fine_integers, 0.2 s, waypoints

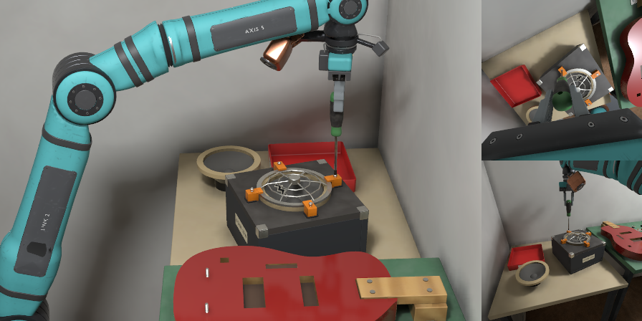R 742 -297 1105, 0 0 -100, -71 -71 0, 31. Base. Camera -357 -1456 1814, 52 72 -47, 81 -59 -2
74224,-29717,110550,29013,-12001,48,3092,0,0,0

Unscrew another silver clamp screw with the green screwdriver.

74227,-29765,110837,28522,-13135,24,9,10,8,0
